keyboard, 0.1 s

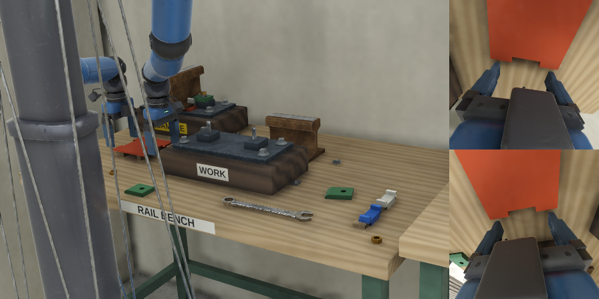R -226 596 1775, 0 100 0, 58 0 81, 94. L -366 595 1873, 0 100 -1, -58 0 -82, 94. Base. Camera 631, -3 33 94, 100 8 0

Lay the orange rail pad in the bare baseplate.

R> a3 f1 w2 L> d3 f1 s2
